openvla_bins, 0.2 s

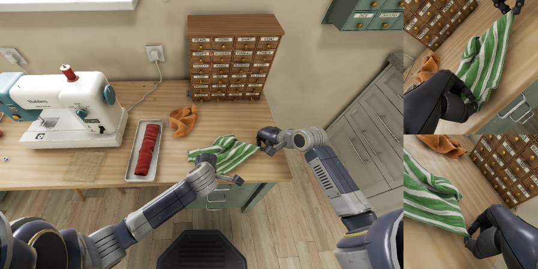R 246 53 736, 0 58 82, -43 -74 52, 0, tips 16 41 122, 17 54 123, 7 45 63, -10 43 56, -22 42 51. L 32 148 705, 0 57 82, -14 81 -56, 0, tips 16 -41 123, 16 -56 124, 7 -45 64, -10 -43 57, -22 -42 52. Base. Head 0 55. Camera 904, 0 -57 -82

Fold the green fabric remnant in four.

128 128 128 128 128 128 0 128 128 128 128 128 128 128 128 128 128 128 128 128 128 128 128 128 128 128 128 128 0 128 127 128 128 129 127 127 128 127 128 128 128 128 128 128 128 128 128 128 128
